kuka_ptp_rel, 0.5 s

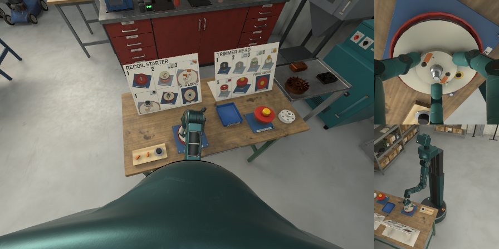R joints -1 10 107 10 -78 166, 489 23 62, 0 0 -100, -96 -28 0, 51, tips 0 -34 152, 29 17 151, -29 17 151. Torso joints 703. Base. Camera 98 6 782, 51 4 -86, 9 -100 0

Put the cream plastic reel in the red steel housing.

PTP_REL {A1 0.00, A2 -0.14, A3 -0.76, A4 0.03, A5 0.85, A6 -0.16}
GRIP(49.3)
SET_thumb({thumb_x 0.0, thumb_y -35.0, thumb_z 16.6})
SET_index({index_x 41.7, index_y 20.6, index_z 26.6})
SET_middle({middle_x -41.6, middle_y 21.6, middle_z 26.5})
